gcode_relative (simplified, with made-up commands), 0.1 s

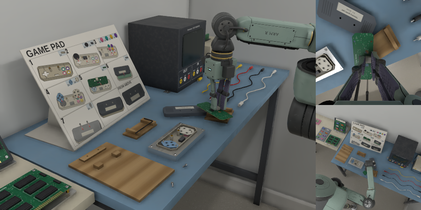R 547 -194 64, 0 0 -100, -42 -91 0, 13. Base. Camera 152 703 487, 52 -75 -41, -82 -57 0

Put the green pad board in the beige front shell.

G91 G1 X3.6 Y10.7 Z-0.1 A0.1 B-0.2 C7.3 S8.4
